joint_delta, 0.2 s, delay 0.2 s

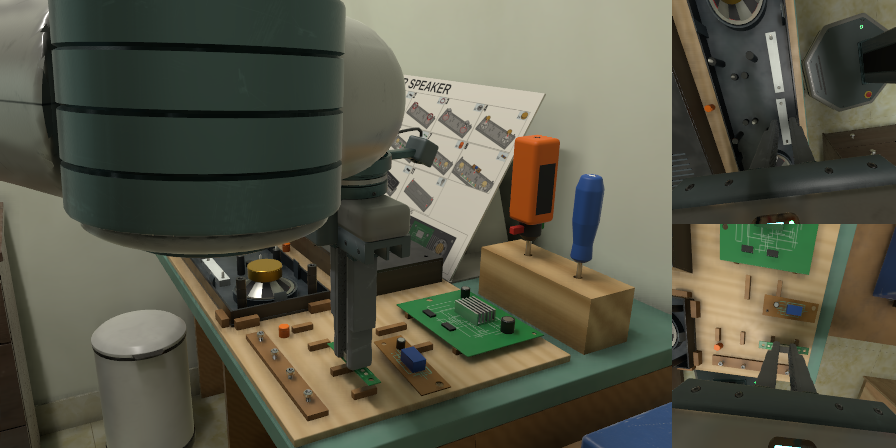R joints 101 78 -105 129 -91 85 58, 431 -418 849, 0 0 -100, -14 -99 0, 17. L joints 90 21 -94 123 88 -87 4, 449 27 844, 0 1 -100, -99 14 0, 20. Torso joints 610. Base. Camera 97 -878 1167, 54 78 -31, 82 -57 -1

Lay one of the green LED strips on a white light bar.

R551408529540572532628491 L543575539483561473407500 B500500500
